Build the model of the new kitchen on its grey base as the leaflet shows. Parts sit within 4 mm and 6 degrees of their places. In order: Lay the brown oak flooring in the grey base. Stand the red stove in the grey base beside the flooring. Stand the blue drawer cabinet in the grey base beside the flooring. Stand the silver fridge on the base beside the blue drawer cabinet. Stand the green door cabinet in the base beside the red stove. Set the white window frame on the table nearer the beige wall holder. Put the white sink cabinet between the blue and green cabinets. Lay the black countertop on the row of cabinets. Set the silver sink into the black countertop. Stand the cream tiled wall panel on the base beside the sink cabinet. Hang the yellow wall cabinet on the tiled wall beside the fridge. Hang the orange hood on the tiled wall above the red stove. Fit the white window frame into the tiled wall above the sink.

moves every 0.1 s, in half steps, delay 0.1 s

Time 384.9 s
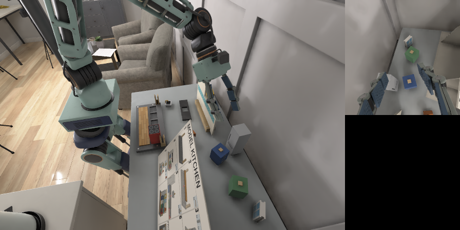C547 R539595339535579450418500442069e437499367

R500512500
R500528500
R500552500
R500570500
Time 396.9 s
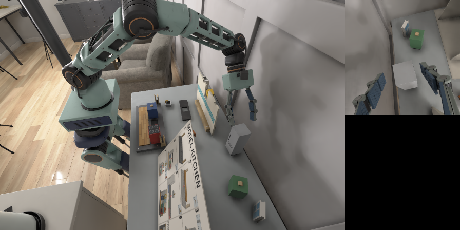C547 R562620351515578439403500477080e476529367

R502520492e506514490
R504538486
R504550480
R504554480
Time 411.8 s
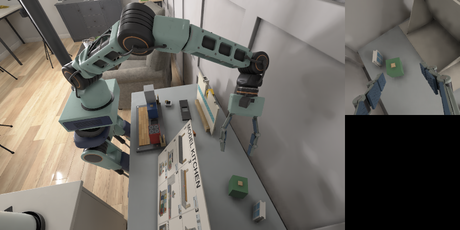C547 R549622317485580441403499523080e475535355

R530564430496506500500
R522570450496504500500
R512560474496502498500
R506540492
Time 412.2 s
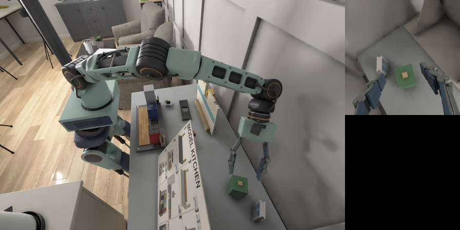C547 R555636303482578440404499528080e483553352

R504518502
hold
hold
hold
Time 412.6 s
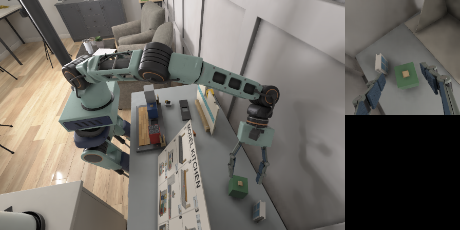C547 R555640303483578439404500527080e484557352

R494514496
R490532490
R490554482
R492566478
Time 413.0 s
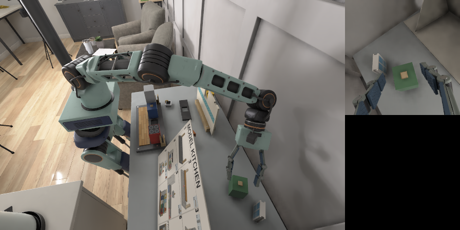C547 R554644301483578439404500527080e484557351

R496556482
R498534488500500500460
R498516496500500500460
R500506500500498500460
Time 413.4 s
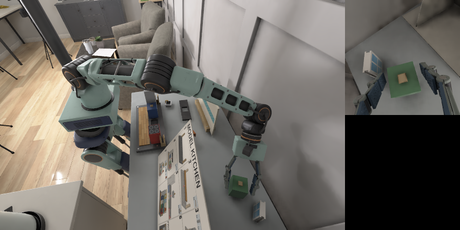C547 R553655298482578439404500527074e485564350

R500500500500498500460
R500498500500500500460
R500498500500500500490
R500496502500500500490
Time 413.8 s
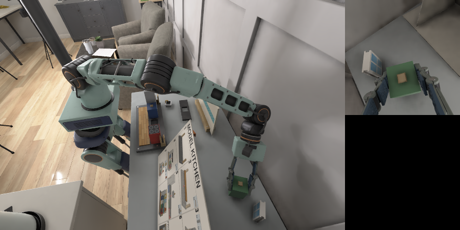C547 R553655298483578439404500527053e485564350

R496484504500502500490
R490468512500506500500
R474454534500514500500e490460500
R458448558500524500500e488452506
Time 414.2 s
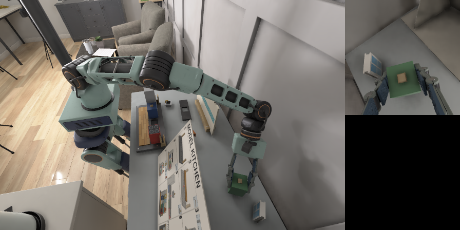C547 R551650300481578440405500530053e485561350

R448452570500534500500e494458514
R444464574500538502500e498470518
R442470576500540502500e498474516
R440472580502542502500
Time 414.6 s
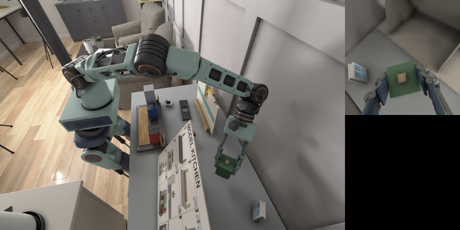C547 R541642313470578445413501549053e483551352

R440472584502542502500
R440474584500540502500
R440474582500540502500
R440476580502542502500e488476500
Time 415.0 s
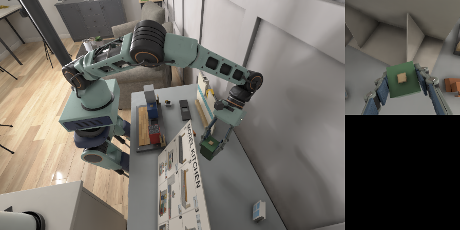C547 R527636333453578458434501575053e481544355

R442478576502542502500
R444478574502542502500
R448478574502540502500
R450480572502540502500
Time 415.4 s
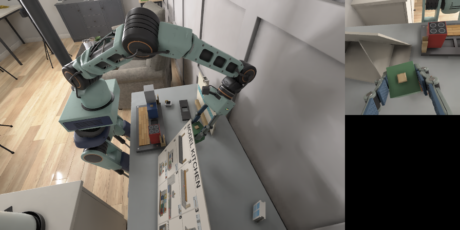C547 R515631349443578474459501591053e477538355

R452480568500542502500
R454480564500542502500e478474490
R454482562502540502500
R454486558502540502500
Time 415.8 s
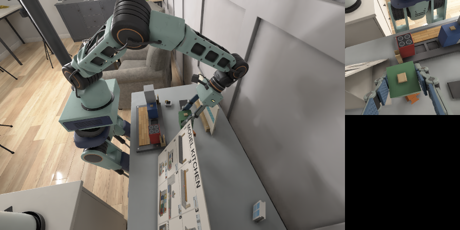C547 R504627364438578492488501599053e473531355

R452488554502542500500
R452490550502542500500
R450494546502540500500
R450498542500540502500
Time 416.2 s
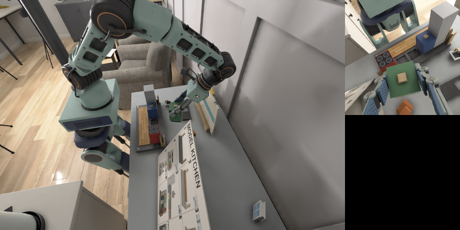C547 R493625375438578512518500598053e465523354

R450502538500540502500
R452506534500540500500
R454510528500540500500
R456514522502540500500e456476486
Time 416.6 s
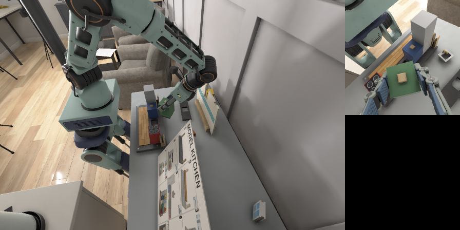C547 R483626384445578529547500588053e456515353

R460518516502540500500e460482482
R464522510500540500500
R468526506500538500500
R472530500500538502500
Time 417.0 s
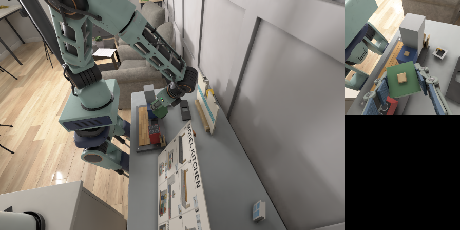C547 R474630387456578545571499570053e447510350

R478530494500540502500
R482532492500540500500
R484532490498538500500
R488530488498538500500
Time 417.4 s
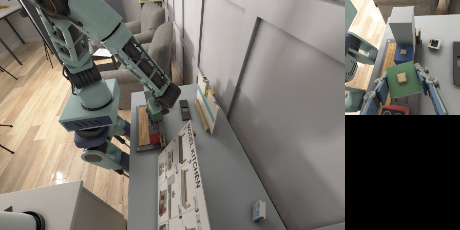C547 R469637386471577557589500546053e442509346

R492532484500538500500
R492534482500534500500
R494530482500524500500
R496526484498516500500e490516472
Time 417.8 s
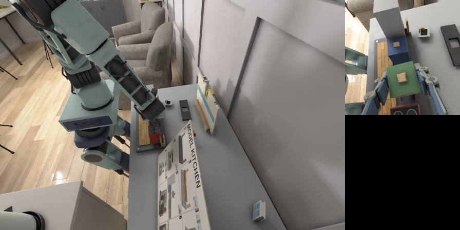C547 R467645382487577562598500520053e437511340

R498514492e494510484
R498504498500502500500e498502496
R500500500
hold
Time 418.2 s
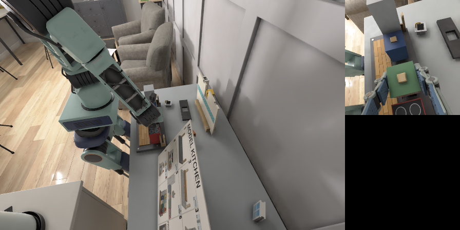C547 R466648381490578562599500515053e436513336

hold
hold
R498500492
R496500484
R496502488
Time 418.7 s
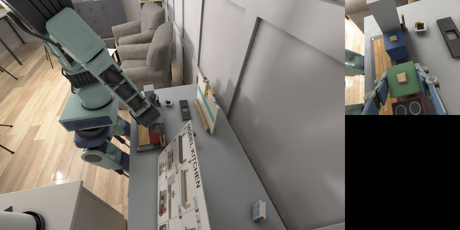C547 R466648380491578562599500515053e436513336

R498508496
R500514500
R500518500498500500500
R500520500
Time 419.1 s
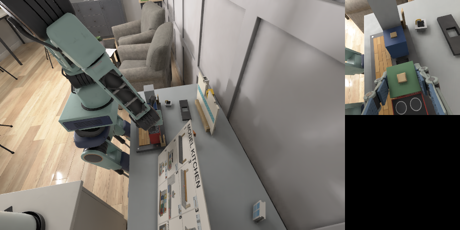C547 R466650379490578562599500515053e437515334

R500520500
R500512500
R500504500
hold
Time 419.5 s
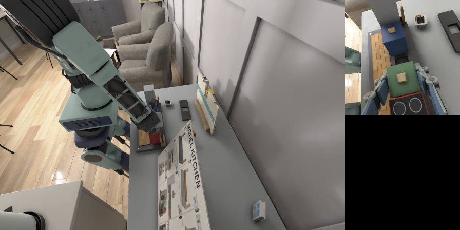C547 R466653379490578562599500515053e439517332

hold
R500502500502500500513
hold
R500502500500500500500
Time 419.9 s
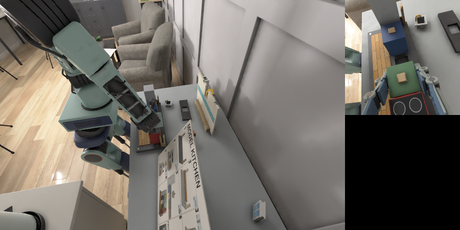C547 R466653379490578562599500515055e439518332

hold
hold
hold
R500490498
R502476492
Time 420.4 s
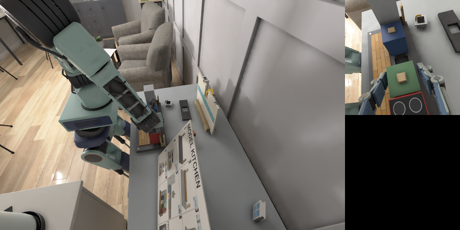C547 R466654379490578562599500515066e439518332

R504454484500502500500
R506426474500504500500
R510408466500512500500
R516402462498522500500
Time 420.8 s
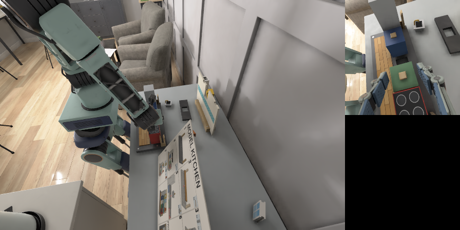C547 R467643375492578562599500514066e433510339

R524404460498530500500
R532406458500534500500
R540412454500536502500
R548418450500538502500
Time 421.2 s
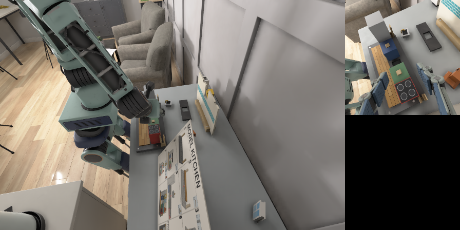C547 R472622366505579561600499493066e421498354

R556426446500538500500
R564434442500538500500e486494512
R572442438498538500500
R574454434498536500500
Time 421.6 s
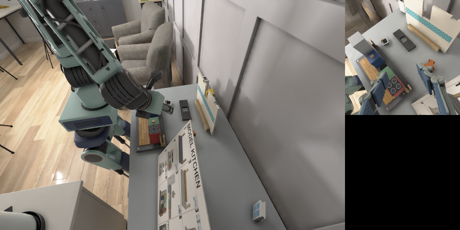C547 R483605355521580556594500465066e417495362

R576462434498536500514
R578470432500538502500
R578476430498538502500
R580484428498538500500
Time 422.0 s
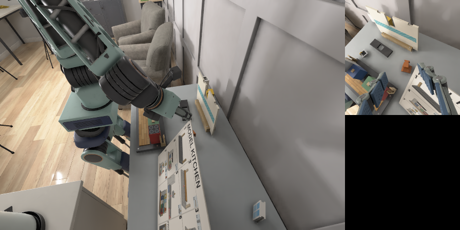C547 R500597340534581547581501441076e419496359

R582490428498538500500
R582496428498538500500
R580502426496538500500e530522468
R578508426496538502500e534526468
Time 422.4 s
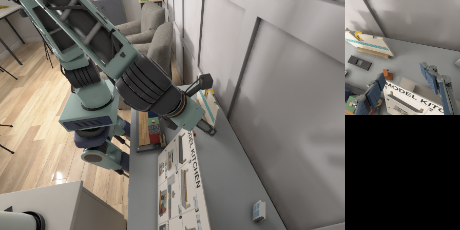C547 R515594326543582537564501423080e426500352

R578514426498538502500
R578522428498538500500
R576530428496538500500
R574536428496538502500
